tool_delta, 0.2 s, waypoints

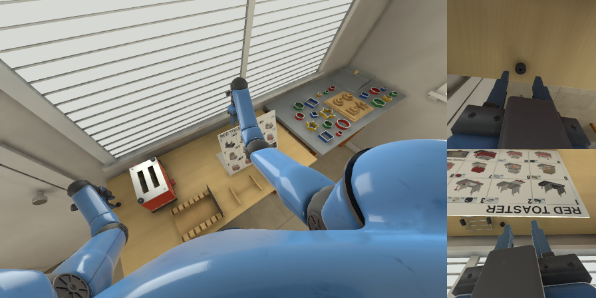R 71 622 616, 0 100 0, -74 0 -67, 36. L -617 848 217, 0 100 0, 48 0 -87, 46. Base. Camera 914, 0 83 56, 100 0 0

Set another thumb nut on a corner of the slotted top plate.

R500500500 L501499510 B500500500
